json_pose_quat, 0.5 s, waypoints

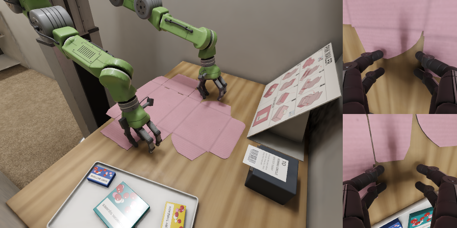R 521 -262 825, 32 -3 -95, 94 -9 32, 56, tips 18 -35 146, 18 38 147, -18 38 147, -18 -35 146. L 625 126 826, 33 -3 -94, -94 9 -33, 56, tips 18 35 146, 18 -37 147, -18 -37 147, -18 35 146. Base. Camera 775 -553 1318, -35 65 -68, 87 50 3
{"right": {"position": [0.521, -0.262, 0.825], "rotation": [0.121, 0.729, 0.664, 0.111], "gripper": 0.056, "thumb": [0.018, -0.035, 0.146], "index": [0.018, 0.038, 0.147], "middle": [-0.018, 0.038, 0.147], "ring": [-0.018, -0.035, 0.146]}, "left": {"position": [0.625, 0.126, 0.826], "rotation": [0.111, -0.665, 0.728, -0.124], "gripper": 0.056, "thumb": [0.018, 0.035, 0.146], "index": [0.018, -0.037, 0.147], "middle": [-0.018, -0.037, 0.147], "ring": [-0.018, 0.035, 0.146]}, "base": [0.000, 0.000, 0.000]}

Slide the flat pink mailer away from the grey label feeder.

{"right": {"position": [0.479, -0.268, 0.815], "rotation": [0.071, 0.728, 0.679, 0.067], "gripper": 0.064, "thumb": [0.018, -0.042, 0.147], "ring": [-0.018, -0.042, 0.147]}, "left": {"position": [0.573, 0.126, 0.821], "rotation": [0.090, -0.677, 0.724, -0.095], "gripper": 0.063, "thumb": [0.018, 0.041, 0.147], "ring": [-0.018, 0.040, 0.147]}}
